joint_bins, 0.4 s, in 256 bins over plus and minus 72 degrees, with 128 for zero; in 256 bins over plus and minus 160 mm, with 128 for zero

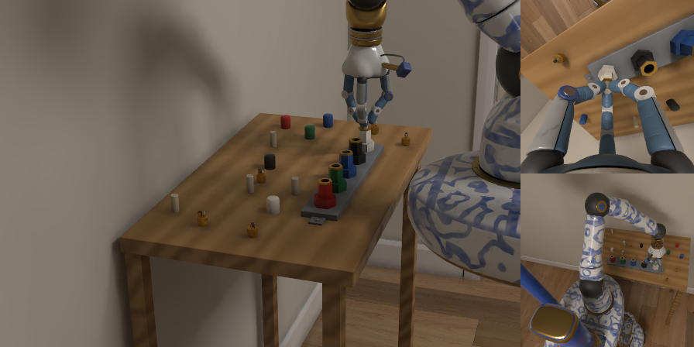R joints -7 34 -53 120 38 43 -105, 376 -242 77, 0 -4 -100, 82 57 -2, 6, tips 0 -11 146, 10 6 146, -10 6 146. Torso joints 510. Base. Camera -12 1306 625, 34 -86 -38, -93 -35 -3

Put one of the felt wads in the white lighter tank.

129 129 129 128 129 127 127 0 128 127 129 130 129 129 126 129 129 128 128 128 128
